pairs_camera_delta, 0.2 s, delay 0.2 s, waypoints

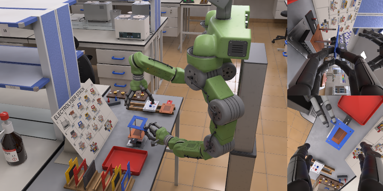R -24 41 1696, 3 88 48, -95 18 -27, 126, tips 18 -74 147, 18 74 147, -18 74 147, -18 -74 146. L 24 180 1693, -66 -33 67, -3 -88 -47, 0, tips 18 6 146, 18 -6 146, -18 -5 146, -18 5 146. Base. Camera 1076, -4 -88 -48

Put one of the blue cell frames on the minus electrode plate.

R: position x=+0 y=+0 z=+0 thumb thumb_x=+0 thumb_y=+0 thumb_z=+0 index index_x=+0 index_y=+0 index_z=+0 middle middle_x=+0 middle_y=+0 middle_z=+0 ring ring_x=+0 ring_y=+0 ring_z=+0 | L: position x=+0 y=+3 z=+0 rotation rx=+0.0 ry=+0.1 rz=-0.2 thumb thumb_x=+0 thumb_y=-24 thumb_z=-14 index index_x=+0 index_y=+32 index_z=-22 middle middle_x=+0 middle_y=+31 middle_z=-21 ring ring_x=+0 ring_y=-31 ring_z=-21 | base forward=+0 left=+0 turn_left=+0.0
